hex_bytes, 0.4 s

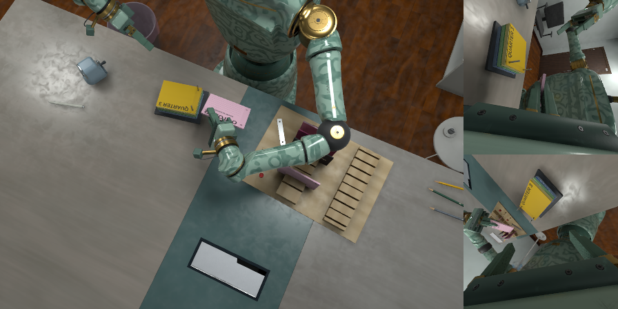R -296 1005 645, 58 77 -26, -46 57 68, 110. L -89 1063 426, -36 28 89, 27 -88 39, 4. Base. Camera 1991, -2 96 26, 100 2 0

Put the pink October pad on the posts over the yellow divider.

800800800800800800000AEC743B995F988062BFFF800800800
